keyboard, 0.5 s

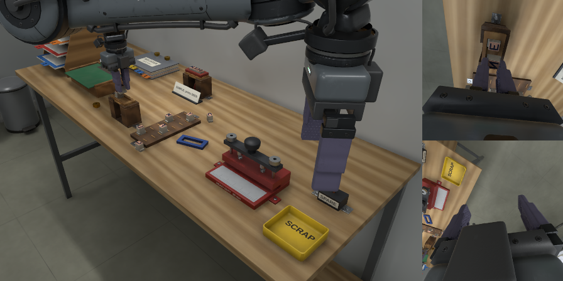R 128 255 362, 0 100 0, -10 0 -100, 94. L -301 491 1096, 0 100 0, 75 0 66, 19. Base. Camera 618, -1 54 84, 100 2 0

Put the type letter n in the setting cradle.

L> a2 f10 q1 x19
